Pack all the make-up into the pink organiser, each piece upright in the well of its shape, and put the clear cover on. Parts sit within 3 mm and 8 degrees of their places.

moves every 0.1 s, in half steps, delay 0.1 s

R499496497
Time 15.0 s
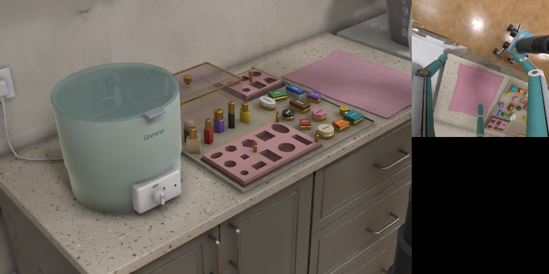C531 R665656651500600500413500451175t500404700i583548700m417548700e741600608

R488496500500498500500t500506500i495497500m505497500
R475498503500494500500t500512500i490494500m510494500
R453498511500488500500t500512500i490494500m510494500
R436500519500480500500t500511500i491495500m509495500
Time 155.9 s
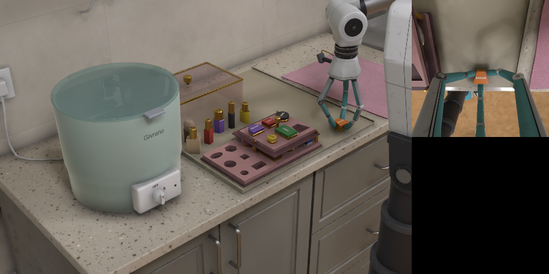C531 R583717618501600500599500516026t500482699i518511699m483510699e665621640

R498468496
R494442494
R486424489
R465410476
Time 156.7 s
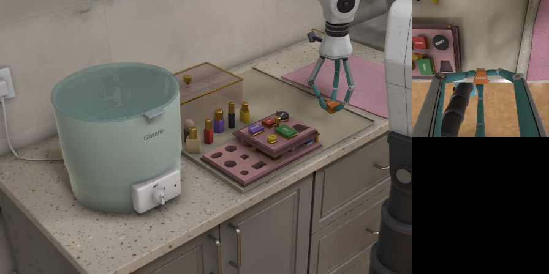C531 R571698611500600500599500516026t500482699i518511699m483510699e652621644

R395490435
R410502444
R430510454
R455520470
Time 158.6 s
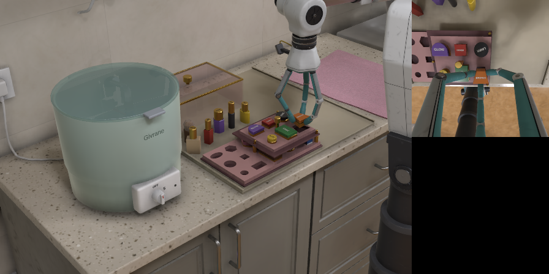C531 R552702601500600500599500515026t500482699i518510699m484511699e628628646

R499512497
R499512497
R500510496
R500510496i480487492m517488493
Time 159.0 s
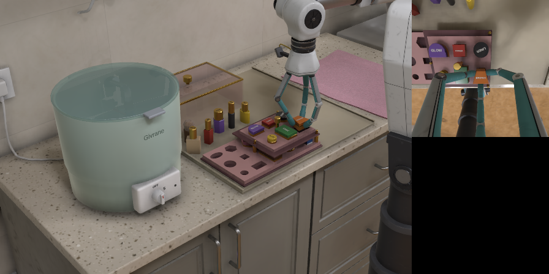C531 R552705601500600500599500514026t500482699i518510699m484511699e628630646

R500510496
R499512497
R499510497
hold
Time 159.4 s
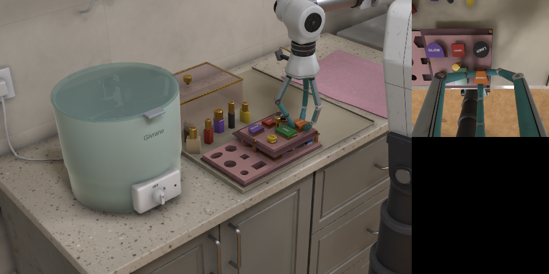C531 R552707601500600500599500514026t500482699i518510699m483510699e628630645

hold
R499498497
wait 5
Rt500508498i489493496m510494497
R499500497t500501500i499499500m501499500
Rt500499500i501500500m499500500
R499498497t500499500i501501500m499501500
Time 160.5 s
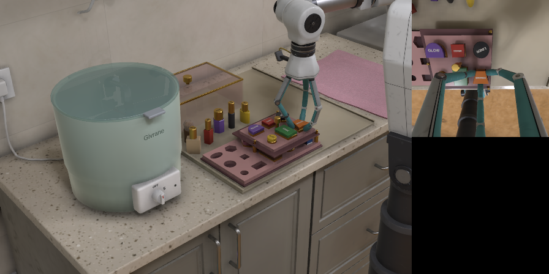C531 R552707601500600500599500514028t500481699i519511699m483511699e628630645

Rt500498500i501501500m498501500
R502496497t500498500i502501500m498501500
R502488497t500497500i503502500m497501500
R500478496
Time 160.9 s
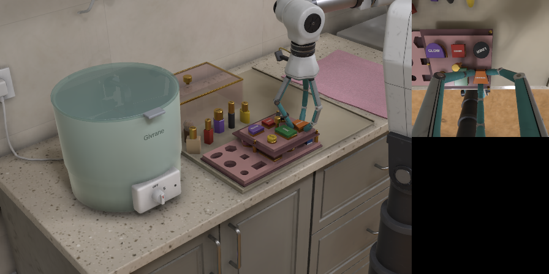C531 R552706601500600500599500514033t500478699i521512699m480512699e628630645

R497458498t500498500i501500500
R491438499t500498500
R471418501m499500500
R444408503
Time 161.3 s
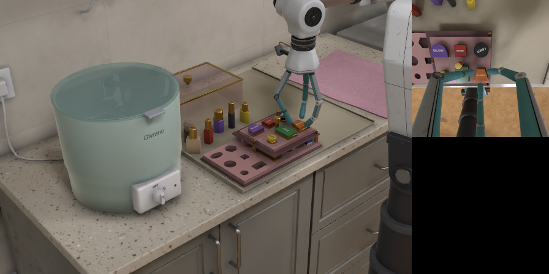C531 R552700601500600501599500514038t500475699i522513699m479513699e626627646

R409420507
R382442509498498499500
R364466510
R356482512500498500500
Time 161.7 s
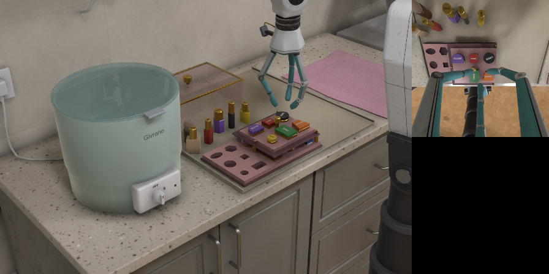C531 R537688602500600500599500515038t500475699i522513699m478513699e611624645

R353492512
R353498512
R353504512501498503500
R353508512
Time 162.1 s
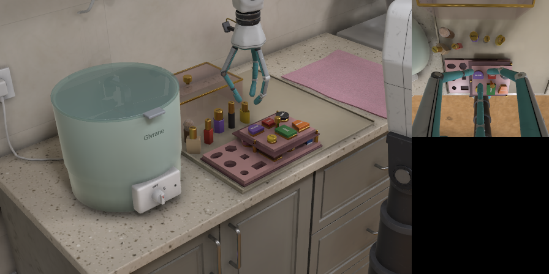C531 R514687605501600499599499515038t500475699i522513699m478513699e591623639

R355516514
R359528514503498502500
R378544511
R401556507
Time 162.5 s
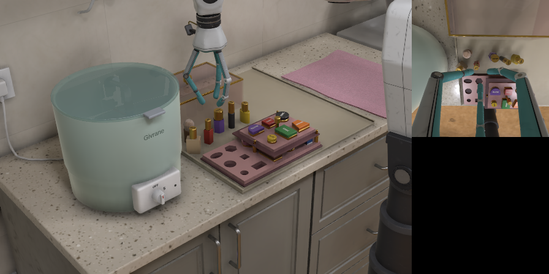C531 R490690608501600499599499516038t500475699i522513699m478513699e573623630

R436558505
R466550502
R487534502
R497518498501500503500
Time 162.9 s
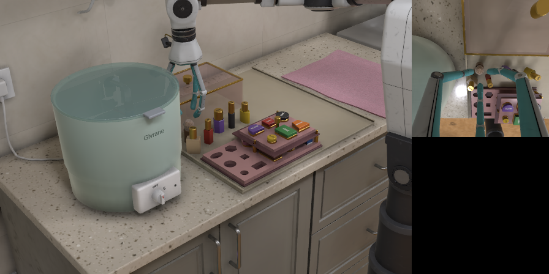C531 R480699609501600500599499517038t500475699i522513699m478513699e567625624

R501506498
hold
hold
hold
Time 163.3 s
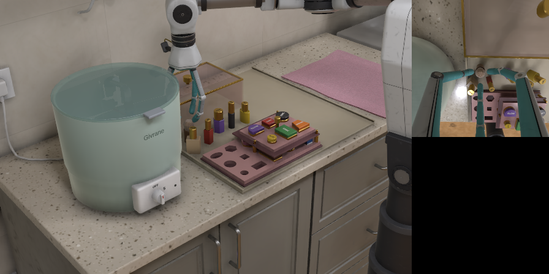C531 R480701609500600500599500517038t500475699i522513699m478513699e568626624

hold
R500506496
R500516496
R500528496
R499534497
